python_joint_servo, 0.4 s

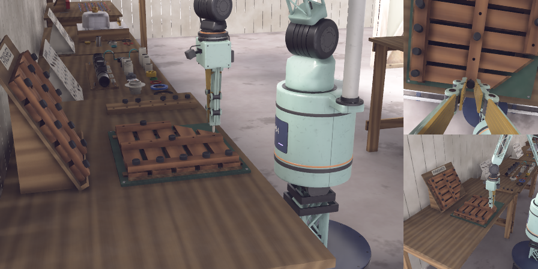R joints -28 22 140 0 17 28, 447 221 103, 0 0 -100, 0 -100 0, 20. Torso joints 65. Base. Camera 857 1799 613, -22 -92 -33, -97 23 -1
arm.servo_j([-0.488, 0.389, 2.449, -0.005, 0.303, 0.493])
arm.gripper.move(0.020)
torso.move(0.065)
base.move(0.000, 0.000, 0.000)

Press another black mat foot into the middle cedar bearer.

arm.servo_j([-0.485, 0.396, 2.452, 0.005, 0.290, 0.481])
arm.gripper.move(0.000)
